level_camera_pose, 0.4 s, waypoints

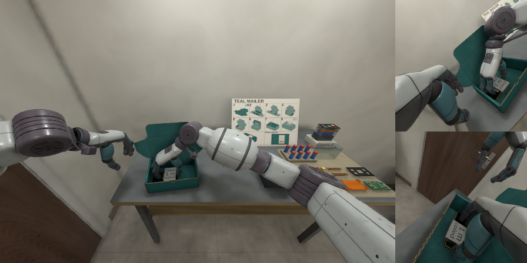R -140 526 410, -2 100 0, -99 -2 -11, 70, tips 21 12 153, 30 104 154, 6 99 155. L -296 383 369, 2 100 8, -22 8 -97, 50, tips 21 -23 153, 30 -93 155, 6 -93 155. Base. Head 0 34. Camera 559, 0 57 82, 100 0 0
R465632352498600500401498489070t500500500i500500500m500500500 L426596342502600508478508403050t500500500i500500500m500500500 B500500500 E500500

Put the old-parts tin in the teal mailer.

R465608351498600500401498489064t500503500i500496501 L426596342502600508478508403049t500501500 E499500
